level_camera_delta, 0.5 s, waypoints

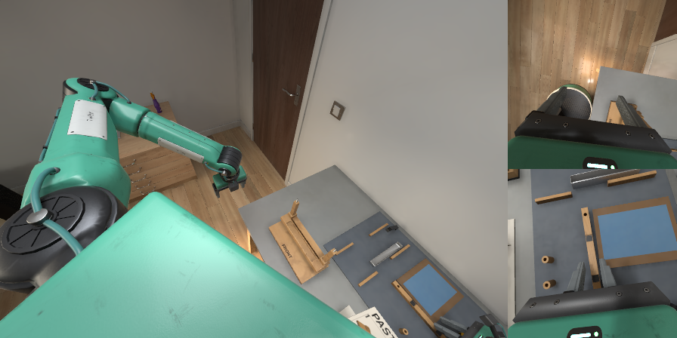R 672 861 -6, -23 86 45, 89 0 46, 28. L -96 622 412, -9 98 15, 89 1 46, 97. Base. Head 32 50. Camera 934, 0 77 64, 100 0 0

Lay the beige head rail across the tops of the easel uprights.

R489543519499499499500 L500500500 B500500500
